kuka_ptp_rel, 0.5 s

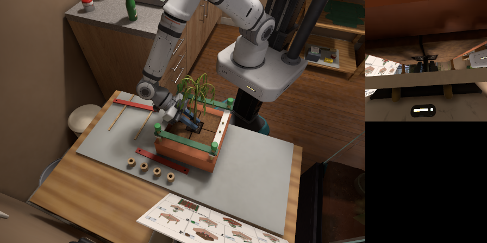R joints 9 45 104 45 75 -154, 510 84 129, -33 75 -57, -91 -41 0, 20. Torso joints 489. Camera 857 387 797, -39 -42 -82, -72 70 -1

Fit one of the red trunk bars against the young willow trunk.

PTP_REL {A1 1.86, A2 -0.66, A3 -2.27, A4 -1.92, A5 2.77, A6 1.39}
GRIP(19.8)
